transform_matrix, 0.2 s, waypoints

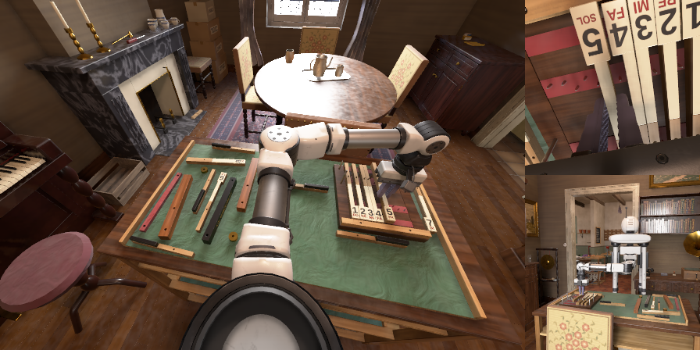R 621 -407 77, 0 0 -100, 20 98 0, 12. Base. Head -1 47. Camera 249 -1 581, 68 -1 -74, -2 -100 0
matrix: -0.980 0.197 0.004 0.621 0.197 0.980 -0.002 -0.407 -0.004 -0.001 -1.000 0.077; gripper: 0.012
base: 0.000 0.000 0.000
head: -0.018 0.829

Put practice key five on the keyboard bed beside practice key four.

matrix: -0.980 0.197 0.004 0.621 0.197 0.980 -0.001 -0.406 -0.004 0.000 -1.000 0.065; gripper: 0.000
head: -0.015 0.827
